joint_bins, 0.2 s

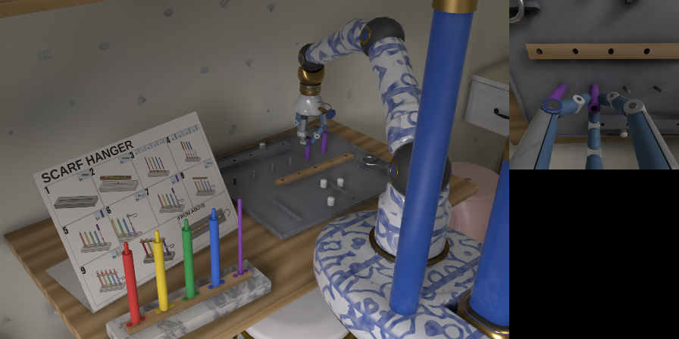R joints 32 55 22 68 -20 60 -69, 610 -204 68, 0 0 -100, 50 86 0, 13, tips 0 -15 146, 12 8 147, -12 7 146. Torso joints 587. Base. Camera -531 822 834, 70 -51 -49, -59 -81 0

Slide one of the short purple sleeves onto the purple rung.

128 126 128 128 128 130 128 0 128 128 128 128 128 128 128 128 128 128 128 128 128
